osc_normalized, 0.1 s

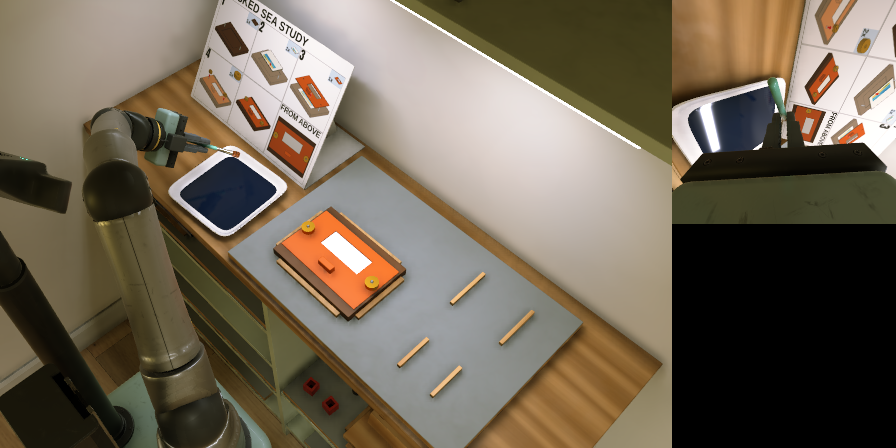R 419 477 96, 75 -13 -65, 66 24 71, 8. Base. Camera -104 -497 1203, 42 44 -79, 73 -69 0

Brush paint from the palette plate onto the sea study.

[-0.012, -0.057, 0.032, 0.228, 0.001, -0.224, 0.99, 0.000, 0.000, 0.000]
